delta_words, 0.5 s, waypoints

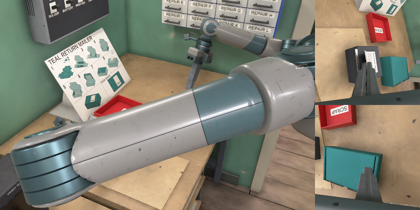R 146 659 1113, -27 93 -26, 64 37 67, 0. L -156 669 778, 21 65 73, 39 -74 54, 0. Base. Camera 794, 1 56 83, 100 -2 0

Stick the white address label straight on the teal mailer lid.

R right 0 L right 14 up 53 away 19
